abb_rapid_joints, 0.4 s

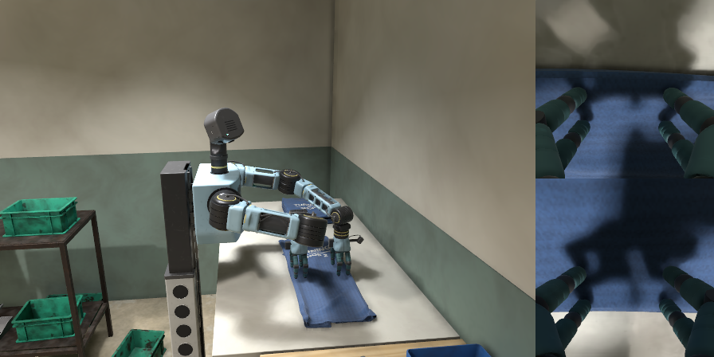R joints 82 21 -104 111 -104 77 3, 348 -10 28, 0 0 -100, 1 -100 0, 71, tips 19 -44 131, 19 43 131, -19 44 131, -19 -43 131. L joints 82 4 -102 63 -91 75 -30, 518 -11 28, 0 0 -100, 1 -100 0, 71, tips 19 44 131, 19 -44 131, -19 -44 131, -19 43 131. Torso joints 700. Base. Camera 111 -1409 801, 8 96 -27, 100 -9 -2
T_ROB_R: MoveAbsJ [81.6,20.6,-103.9,111.1,-104.0,77.2,2.7], vmax, fine, tool0;
T_ROB_R: g_MoveTo 71.1;
T_ROB_R: Set_thumb [18.7,-43.9,131.1];
T_ROB_R: Set_index [18.6,43.5,130.9];
T_ROB_R: Set_middle [-18.6,43.6,130.9];
T_ROB_R: Set_ring [-18.6,-43.3,130.9];
T_ROB_L: MoveAbsJ [82.5,4.4,-101.8,63.1,-91.2,75.4,-30.0], vmax, fine, tool0;
T_ROB_L: g_MoveTo 71.2;
T_ROB_L: Set_thumb [18.8,43.7,131.3];
T_ROB_L: Set_index [18.6,-43.7,131.2];
T_ROB_L: Set_middle [-18.6,-44.0,131.3];
T_ROB_L: Set_ring [-18.6,43.4,131.3];
Set_torso [700.2];
Set_base [0.0,0.0,0.0];

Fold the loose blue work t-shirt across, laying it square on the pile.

T_ROB_R: MoveAbsJ [81.0,20.5,-104.4,110.7,-104.6,76.7,2.6], vmax, fine, tool0;
T_ROB_R: g_MoveTo 71.7;
T_ROB_R: Set_index [18.6,43.7,130.9];
T_ROB_R: Set_middle [-18.6,44.0,130.9];
T_ROB_R: Set_ring [-18.6,-43.7,130.8];
T_ROB_L: MoveAbsJ [82.0,4.0,-102.0,62.4,-91.4,75.0,-30.2], vmax, fine, tool0;
T_ROB_L: g_MoveTo 71.8;
T_ROB_L: Set_thumb [18.8,43.9,131.3];
T_ROB_L: Set_index [18.6,-44.0,131.2];
T_ROB_L: Set_middle [-18.6,-44.3,131.3];
T_ROB_L: Set_ring [-18.6,43.3,131.3];
Set_base [-0.2,0.0,0.0];
